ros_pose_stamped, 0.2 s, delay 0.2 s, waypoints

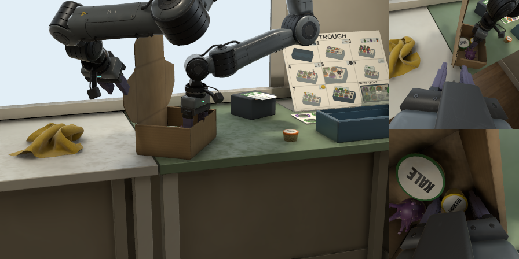R 291 -61 26, 5 -3 -100, -24 -97 2, 68. L 416 203 215, -2 -77 -64, -100 2 0, 34. Base. Camera -260 1592 521, 31 -91 -27, -95 -31 -2
right_pose: {position: {x: 0.2909, y: -0.0605, z: 0.0260}, orientation: {x: 0.992, y: -0.118, z: 0.028, w: 0.014}}
right_gripper: {position: 0.0684}
left_pose: {position: {x: 0.4162, y: 0.2027, z: 0.2145}, orientation: {x: 0.634, y: -0.648, z: 0.296, w: 0.301}}
left_gripper: {position: 0.0344}
base: {forward: 0.0000, left: 0.0000, turn_left: 0.000}

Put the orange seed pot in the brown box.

right_pose: {position: {x: 0.2913, y: -0.0607, z: 0.0322}, orientation: {x: 0.992, y: -0.119, z: 0.030, w: 0.014}}
left_pose: {position: {x: 0.4162, y: 0.2037, z: 0.2154}, orientation: {x: 0.634, y: -0.648, z: 0.296, w: 0.301}}
base: {forward: -0.0004, left: -0.0001, turn_left: 0.000}
